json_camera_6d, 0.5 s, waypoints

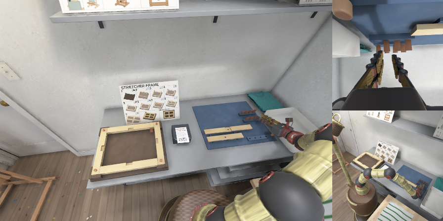R 687 56 914, -14 -42 90, -99 11 -10, 23. Base. Camera 1612, 0 -66 -75
{"arm": {"position": [0.687, 0.056, 0.914], "rotation": [0.054, 0.900, 0.433, -0.988, 0.109, -0.105], "gripper": 0.023}, "base": [0.000, 0.000, 0.000]}

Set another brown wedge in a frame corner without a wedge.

{"arm": {"position": [0.690, 0.068, 0.930], "rotation": [0.055, 0.899, 0.434, -0.990, 0.106, -0.094], "gripper": 0.023}, "base": [0.001, 0.000, 0.000]}
